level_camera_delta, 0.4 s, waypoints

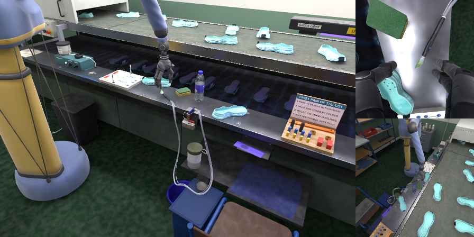R -86 732 1570, 1 100 -2, -67 -1 -75, 89, tips 0 -56 176, 15 55 178, -15 55 178. Base. Camera 1562, 0 55 83, 100 -1 0

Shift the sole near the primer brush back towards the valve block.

R476485574501477501501t500500500i500500500m500500500 B500500500
